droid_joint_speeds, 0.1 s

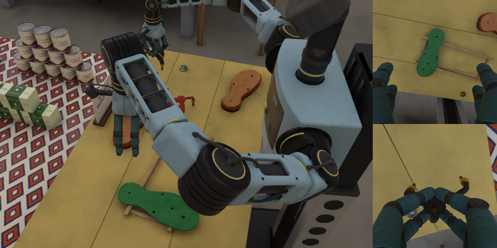R joints 106 67 -113 77 -82 84 -141, 505 -467 117, 0 0 -100, 86 -51 1, 0, tips 19 -7 128, 19 7 129, -19 13 131, -19 -13 131. L joints 124 33 -99 88 -62 100 -34, 467 127 321, 0 0 -100, 0 -100 0, 112, tips 19 66 131, 19 -66 131, -19 -66 131, -19 66 131. Torso joints 674. Base. Camera 310 689 957, 4 -68 -73, -100 -8 2

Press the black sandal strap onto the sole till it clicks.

[0.00, 0.00, 0.01, 0.00, 0.00, 0.00, 0.00, 1.00, 0.000, 0.000, 0.000, 0.000, 0.017, 0.008, 0.000, 0.000, 0.000, 0.000, -0.010, 0.000, 0.00, 0.00, 0.00, 0.00, 0.00, 0.00, 0.00, 0.00, 0.000, 0.000, 0.000, 0.000, 0.000, 0.000, 0.000, 0.000, 0.000, 0.000, 0.000, 0.000, 0.000, 0.000, 0.000, 0.00]
